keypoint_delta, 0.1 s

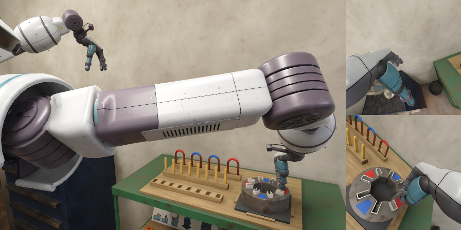R 430 473 869, 0 100 -1, 21 1 98, 3, tips 21 40 153, 24 70 154, 9 56 78. L -413 -9 1266, 0 100 0, -30 0 -95, 119, tips 21 14 152, 30 -130 154, 6 -130 154. Base. Camera 582, -1 20 98, 100 3 0

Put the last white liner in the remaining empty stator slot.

R500503500500499506498499497t501509498i501492497m500500500 L499499499501499499501499499 B500500500
